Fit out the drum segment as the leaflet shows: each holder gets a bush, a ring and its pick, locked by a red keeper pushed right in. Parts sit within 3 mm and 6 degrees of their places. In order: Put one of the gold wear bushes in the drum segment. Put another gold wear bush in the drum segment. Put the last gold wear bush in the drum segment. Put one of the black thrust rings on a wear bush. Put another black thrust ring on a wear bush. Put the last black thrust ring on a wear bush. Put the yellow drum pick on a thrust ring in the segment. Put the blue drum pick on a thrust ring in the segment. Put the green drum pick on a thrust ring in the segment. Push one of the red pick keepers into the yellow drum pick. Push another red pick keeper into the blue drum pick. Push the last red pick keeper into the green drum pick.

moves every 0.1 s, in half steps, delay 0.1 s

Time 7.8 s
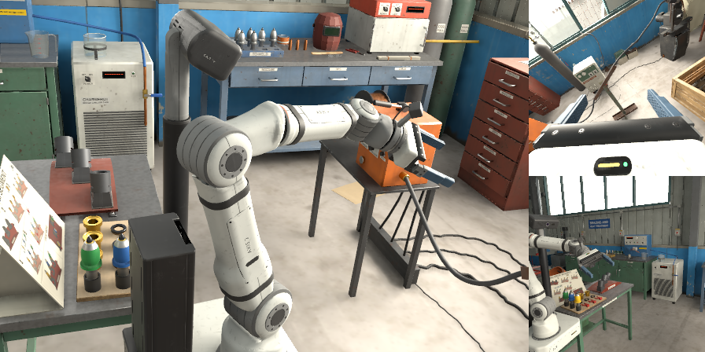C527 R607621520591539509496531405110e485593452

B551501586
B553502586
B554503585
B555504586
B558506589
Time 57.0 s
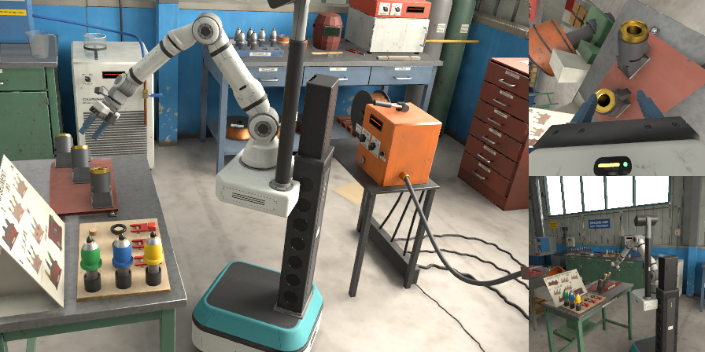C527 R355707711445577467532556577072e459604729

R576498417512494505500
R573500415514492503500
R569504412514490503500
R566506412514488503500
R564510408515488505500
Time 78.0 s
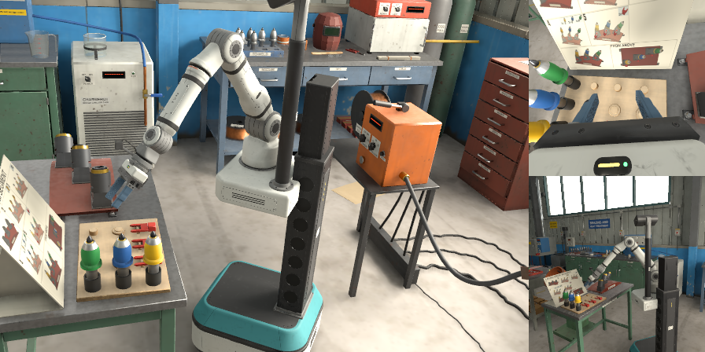C527 R401714603447574459454515587068e475608680

R542562414510494506500
R540562418510496506500
R533560429510498506500
R523556445508498505500
R511546463505500504500
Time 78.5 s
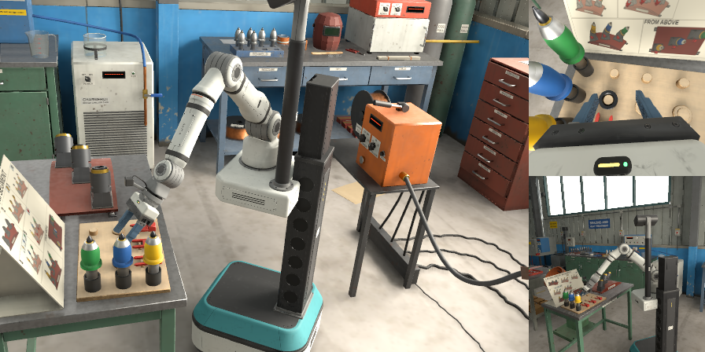C527 R412731582445576465450504586068e477622662

R502534480504502502500
R499518491
R499506498
hold
hold
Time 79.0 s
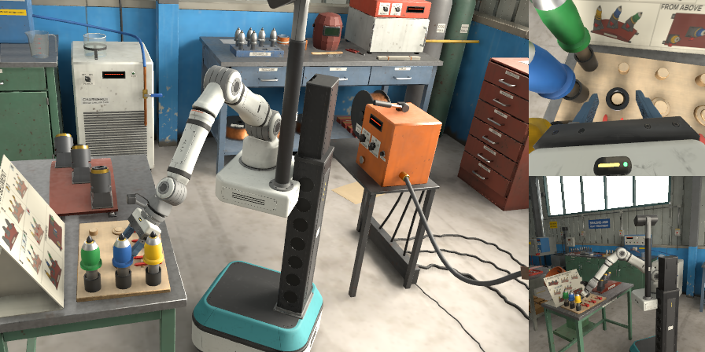C527 R413739576443576467450500587068e476629655

hold
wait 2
R496514498500500500496
R491526493
R489530493
R491524496
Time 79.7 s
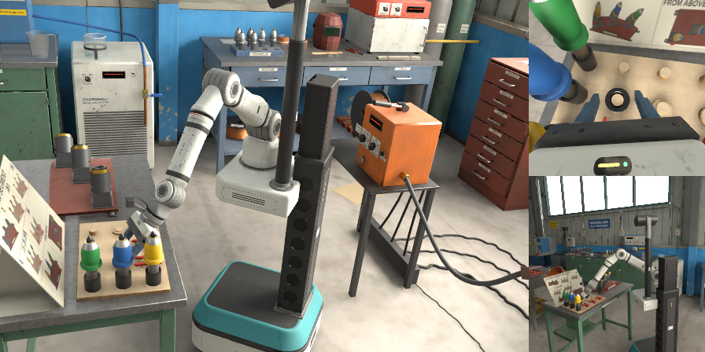C527 R412742575443576467450500587064e475631654

R496514498
hold
hold
R501498502
hold
hold
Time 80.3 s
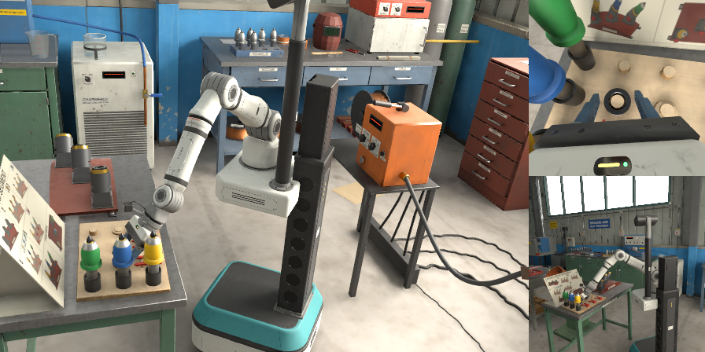C527 R411744575443576467450500587064e474634653

R500498500500500500471
hold
R500500500
hold
hold
hold
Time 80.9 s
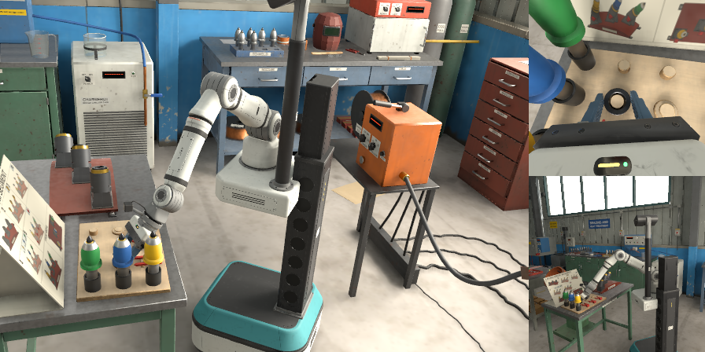C527 R411744575443576467450500587048e474634653

hold
hold
R500476500497500499500
R498452504495498499500
R490422518489498497500
R481412535483500494500
